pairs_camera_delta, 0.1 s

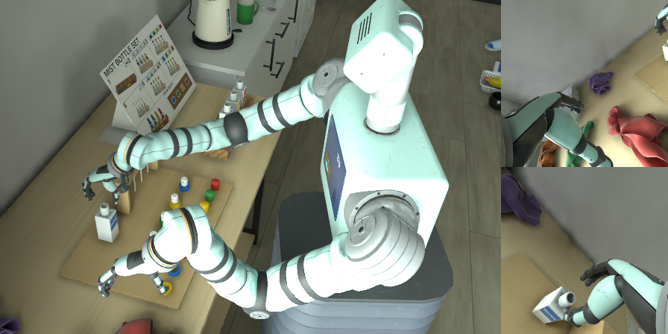R -372 79 1349, -7 75 66, -96 -23 15, 52, tips 13 7 105, 20 72 106, 5 72 105. L -211 222 973, -7 75 66, 100 4 7, 81, tips 13 10 103, 18 -89 104, 3 -89 105. Base. Camera 1926, 7 -75 -66

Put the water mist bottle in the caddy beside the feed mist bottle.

R: position x=-1 y=+11 z=+9 grip=+1 thumb thumb_x=+0 thumb_y=+0 thumb_z=+0 index index_x=+0 index_y=+0 index_z=+0 middle middle_x=+0 middle_y=+0 middle_z=+0 | L: position x=+0 y=+0 z=+0 | base forward=+0 left=+0 turn_left=+0.0
